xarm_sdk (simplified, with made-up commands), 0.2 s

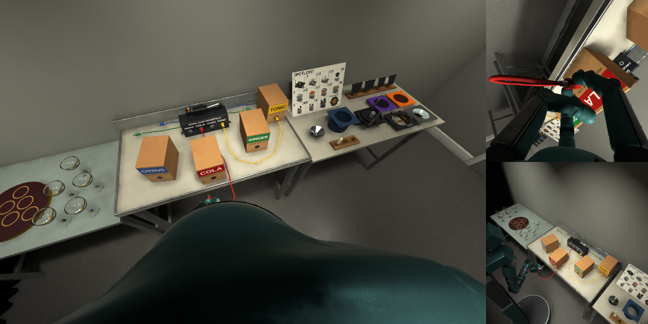R 349 86 961, 68 2 -73, 73 8 68, 24, tips 0 29 107, 15 9 153, -12 7 152. Base. Camera 96 -14 1706, 50 -10 -86, -20 -98 0
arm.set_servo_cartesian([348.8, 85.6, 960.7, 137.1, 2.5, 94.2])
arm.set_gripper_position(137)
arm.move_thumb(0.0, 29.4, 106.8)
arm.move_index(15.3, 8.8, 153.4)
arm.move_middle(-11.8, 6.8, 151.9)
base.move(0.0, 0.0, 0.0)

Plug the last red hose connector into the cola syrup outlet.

arm.set_servo_cartesian([388.1, 60.8, 954.2, 139.9, 1.7, 92.8])
arm.set_gripper_position(51)
arm.move_thumb(0.0, 29.2, 107.6)
arm.move_index(-1.6, -1.1, 143.6)
arm.move_middle(5.7, -3.3, 140.8)
